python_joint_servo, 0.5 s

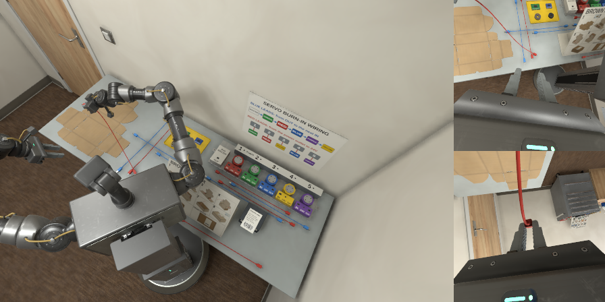R joints 106 11 -104 80 -32 -8 -63, 715 61 347, 58 58 -58, -70 71 0, 14. L joints 124 57 -91 124 -62 34 96, 432 210 421, 11 -57 -82, -98 -17 -1, 34. Torso joints 760. Base. Camera -325 -152 1404, 40 -27 -88, -46 -89 6
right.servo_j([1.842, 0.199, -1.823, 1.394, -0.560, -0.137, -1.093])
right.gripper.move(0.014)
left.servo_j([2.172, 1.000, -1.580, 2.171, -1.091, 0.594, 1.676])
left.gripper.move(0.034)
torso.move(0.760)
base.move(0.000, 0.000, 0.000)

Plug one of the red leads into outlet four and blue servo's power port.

right.servo_j([1.991, 0.296, -1.766, 1.486, -0.674, -0.050, -1.027])
right.gripper.move(0.000)
left.servo_j([2.168, 0.978, -1.575, 2.190, -1.080, 0.558, 1.738])
